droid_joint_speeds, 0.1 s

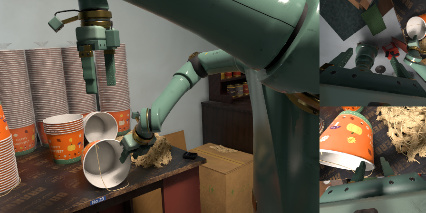R joints 94 56 -118 111 56 -88 144, 536 -368 88, 52 -41 -75, -64 -77 -3, 44. L joints 131 4 -99 77 157 -111 107, 474 -29 393, 0 0 -100, 0 -100 0, 110. Torso joints 268. Camera 230 590 467, 18 -96 -20, -98 -18 -6

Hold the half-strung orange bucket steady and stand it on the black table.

[-0.07, -0.04, 0.01, -0.18, -0.08, 0.17, -0.10, 0.60, 0.00, 0.00, 0.00, 0.01, 0.00, 0.00, 0.01, 0.00, 0.000]
